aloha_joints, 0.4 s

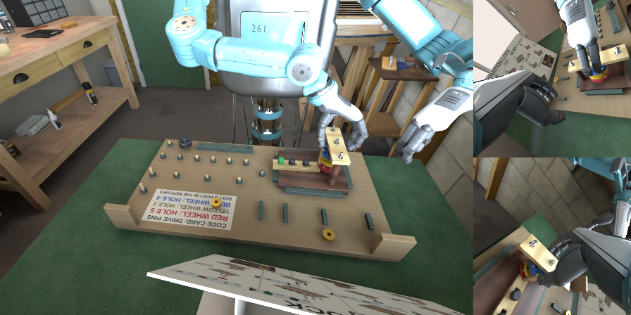R joints 76 -3 -87 74 75 -50 -17, 426 179 929, 10 2 -100, -1 100 2, 52, tips 15 13 124, 24 80 125, 7 80 125. L joints 34 47 -13 99 73 -82 -31, 493 312 971, 0 0 -100, -64 77 0, 36, tips 15 -21 125, 24 -72 126, 6 -73 125. Torso joints 344. Base. Camera 925 5 1306, -74 -12 -66, -14 99 -3
[0.595, 0.814, -0.232, 1.721, 1.267, -1.437, -0.536, 0.37, 0.015, -0.021, 0.125, 0.024, -0.072, 0.126, 0.006, -0.073, 0.125, 1.319, -0.056, -1.525, 1.299, 1.301, -0.873, -0.293, 0.54, 0.015, 0.013, 0.124, 0.024, 0.080, 0.125, 0.007, 0.080, 0.125, 0.344, 0.000, 0.000, 0.000]

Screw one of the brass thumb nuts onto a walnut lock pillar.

[0.650, 0.727, -0.308, 1.672, 1.161, -1.401, -0.471, 0.38, 0.015, -0.021, 0.125, 0.024, -0.072, 0.126, 0.006, -0.073, 0.125, 1.390, -0.047, -1.505, 1.348, 1.338, -0.916, -0.250, 0.55, 0.015, 0.012, 0.124, 0.024, 0.080, 0.125, 0.007, 0.080, 0.125, 0.342, 0.000, 0.000, 0.000]
